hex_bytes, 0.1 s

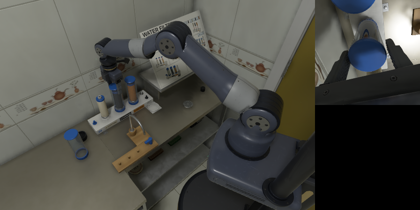R -234 648 770, 0 100 1, 72 1 -69, 65. Base. Camera 1614, -2 71 71, 100 3 0

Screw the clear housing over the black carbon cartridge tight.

7FF80080080180EA20847800800800
